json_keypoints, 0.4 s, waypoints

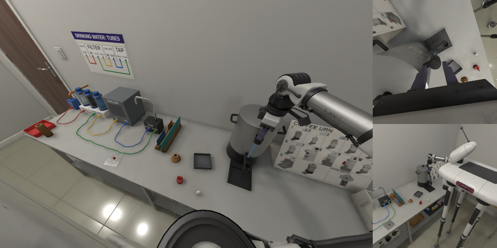R 699 -148 325, 2 -1 -100, -95 32 -2, 38. Base. Camera 248 29 715, 69 26 -68, 35 -94 0
{"arm": {"points": [697.1, -147.3, 444.8, 726.3, -157.3, 325.3, 671.7, -138.6, 324.3]}, "base": [0.0, 0.0, 0.000]}

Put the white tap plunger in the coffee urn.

{"arm": {"points": [697.3, -147.6, 491.8, 726.4, -157.5, 372.2, 671.7, -138.9, 371.3]}}
